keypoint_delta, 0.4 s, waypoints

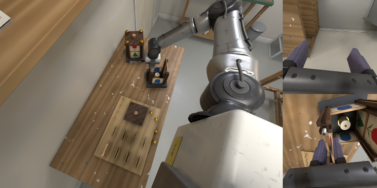R 73 670 487, 0 100 1, 100 0 -2, 18. L -346 574 -460, 0 100 0, -46 0 -89, 94. Base. Head -62 68. Camera 862, 0 93 37, 100 0 0

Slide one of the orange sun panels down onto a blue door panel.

R499486498494500500506500499 L500500500 B500500500
